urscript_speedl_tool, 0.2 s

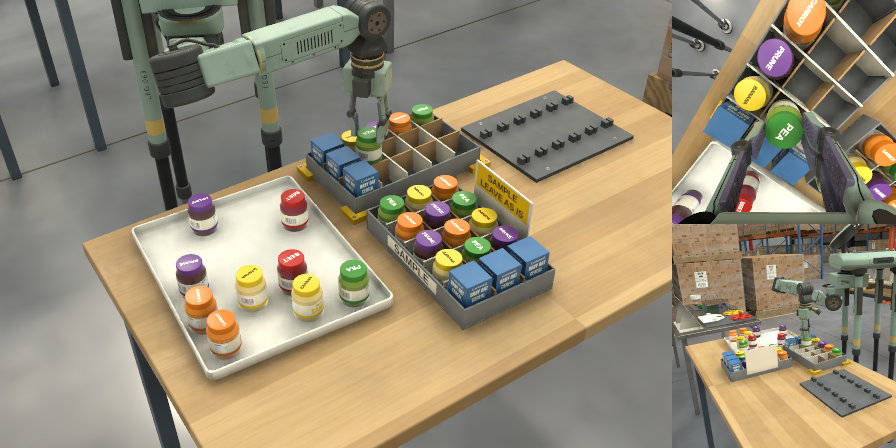R 30 885 1393, 0 100 0, 94 0 -35, 46. Base. Camera 1009, -3 63 78, 100 4 0

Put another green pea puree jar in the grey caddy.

speedl(in_tool([-0.001, -0.002, 0.083, 0.00, 0.00, 0.00]), a=5)
rq_move(174)
set_base([0.000, 0.000, 0.00])
